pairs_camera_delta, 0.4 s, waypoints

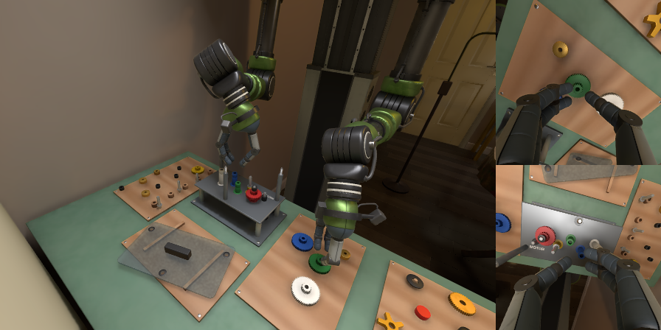R -30 -14 594, -12 86 50, -94 -26 22, 18, tips 0 -18 145, 12 17 147, -12 17 146. L 167 189 492, -6 84 54, -14 53 -84, 18, tips 0 18 145, 12 -16 146, -12 -16 146. Base. Camera 459, 6 -85 -53

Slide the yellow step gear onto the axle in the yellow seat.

R: position x=-72 y=-11 z=+43 rotation rx=-1.7 ry=+25.0 rz=+14.2 grip=-1 thumb thumb_x=+0 thumb_y=+0 thumb_z=+0 index index_x=+0 index_y=+0 index_z=+0 middle middle_x=+0 middle_y=+0 middle_z=+0 | L: position x=+0 y=+0 z=+0 grip=-1 thumb thumb_x=+0 thumb_y=+0 thumb_z=+0 index index_x=+0 index_y=+0 index_z=+0 middle middle_x=+0 middle_y=+0 middle_z=+0
